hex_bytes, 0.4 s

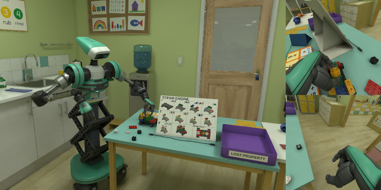R -325 503 1394, 38 91 17, 39 1 -92, 27, tips 15 18 124, 15 76 125, 6 44 74, -10 40 66, -22 39 59. L 46 566 1698, -20 89 -41, -90 0 43, 18, tips 15 -24 124, 14 -70 125, 6 -45 62, -10 -43 56, -22 -41 51. Base. Camera 655, 0 23 97, 100 -1 0

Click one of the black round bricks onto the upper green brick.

800800800800800800B7980080080080080080080080080080080080080080080090D7F16EB75B67F96EADA7FF86C8007FE79780180080686580281583E7F7810837800800800
